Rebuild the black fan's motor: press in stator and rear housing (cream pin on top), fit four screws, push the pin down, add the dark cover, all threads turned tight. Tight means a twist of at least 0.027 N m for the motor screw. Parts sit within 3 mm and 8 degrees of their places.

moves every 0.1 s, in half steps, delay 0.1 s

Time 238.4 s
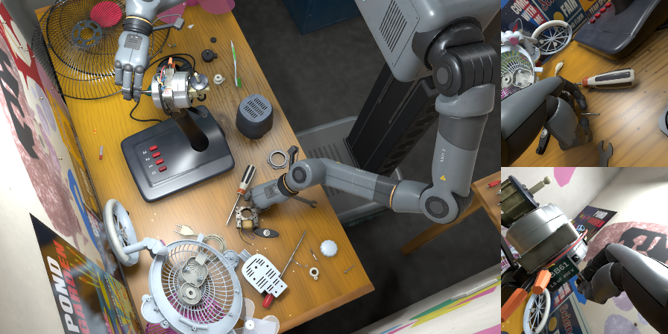C568 R445750392483580442495441420000t516540622i524549624m506551623r486543556e517742494 L526847361500600500596500529004t517468607i525439609m506456575r487460566e621758335

hold
Lt500497501i499504501
Li499504501
Lt500497500i499505500
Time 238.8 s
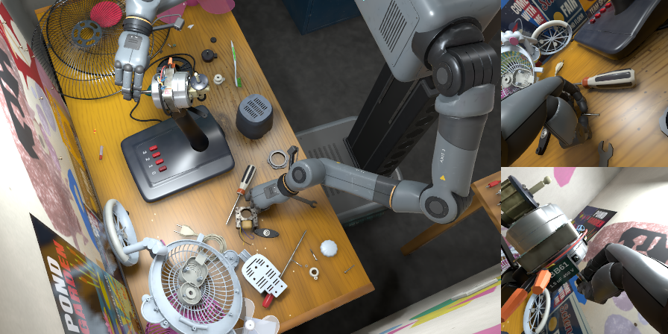C568 R445750392483580442495441420000t516540622i524549624m506551623r486543556e517742494 L525847361500600500596500529000t517464607i525445609m506456575r487460566e621758335

Rt506529486 Lt500497500
Ri499488494 Lt500496500
Lt501500500
Rt505528486 Lt501498499i500503498m500500497r500500498
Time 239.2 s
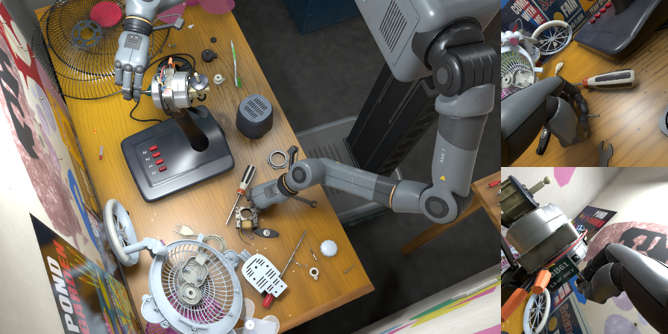C568 R445750392483580442495441420000t516541622i524549623m506551623r486543556e517742494 L525847361500600500596500529000t517461607i524449609m506456575r487460566e621758335

Lr500500497
Lt501497499i500504498m500500497r500500497
Lm500500497r500500497
hold
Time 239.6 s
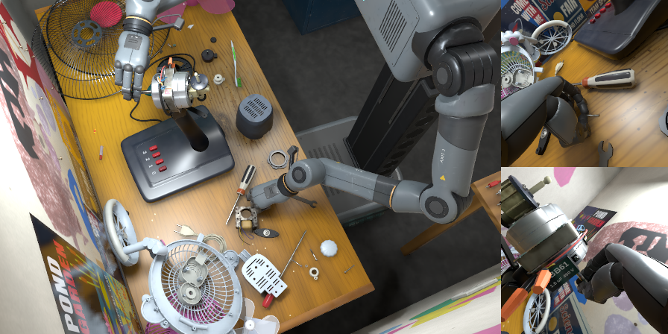C568 R445750392483580442495441420000t516541622i524550623m506551623r486543556e517742494 L525847361500600500596500529000t517462607i524449608m506456571r487460563e621758335

Lm500500497r500500497
L504500500
L504498500m500500497r500499498
L503494499
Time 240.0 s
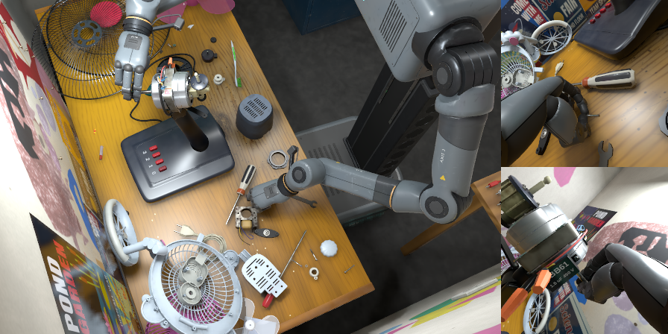C568 R445750392483580442495441420000t516541622i524550623m506551623r486543556e517742494 L526847362500600500596500529000t517461607i524449609m506456568r487460560e622758335

L500488500
Ri499488495 L500482500m500499498r500499498
L500478500
L502470501
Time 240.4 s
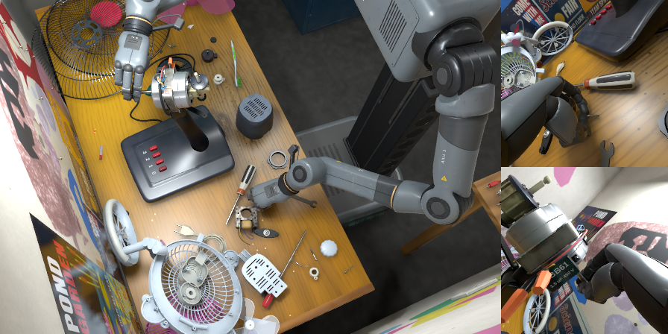C568 R445750392483580442495441419000t516541622i524550624m506551623r486543556e517742494 L526844361500600500596500529000t517462607i524449609m506455565r487458558e622757333

Ri499487494 L502460501
L500466500
L500482500
hold
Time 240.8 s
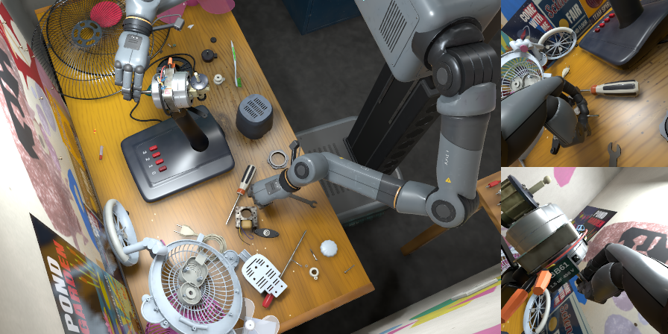C568 R445750392483580442495441419000t516541622i524550624m506551623r486543556e517742494 L526838361500600500596500529000t517462607i524449609m506455565r487458558e623754331

hold
hold
R500488496497492501500t506528486 L503480499e497488489
R499488490497484501500 L502460501499504502500
